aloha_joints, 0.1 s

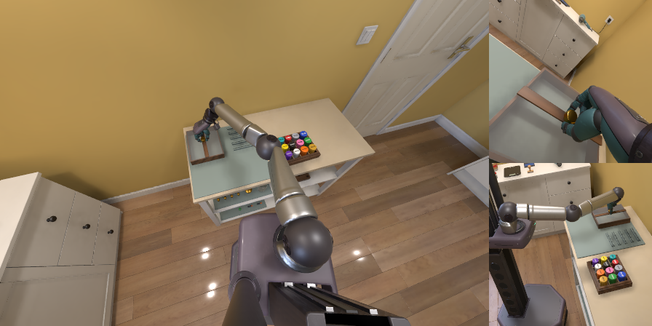R joints -13 100 103 31 -71 73 -72, 602 422 69, 0 0 -100, -32 95 0, 9, tips 16 30 124, 16 63 125, 7 45 63, -10 43 56, -22 41 51. Torso joints 742. Base. Camera 12 159 812, 51 2 -86, 4 -100 0
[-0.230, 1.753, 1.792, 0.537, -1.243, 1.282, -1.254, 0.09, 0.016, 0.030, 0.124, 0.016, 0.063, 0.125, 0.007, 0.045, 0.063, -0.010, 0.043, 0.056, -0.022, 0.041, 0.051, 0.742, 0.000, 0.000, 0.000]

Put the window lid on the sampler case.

[-0.219, 1.721, 1.809, 0.563, -1.250, 1.311, -1.219, 0.00, 0.017, 0.041, 0.121, 0.017, 0.053, 0.123, 0.007, 0.045, 0.063, -0.010, 0.043, 0.056, -0.021, 0.041, 0.052, 0.742, 0.000, 0.000, 0.000]
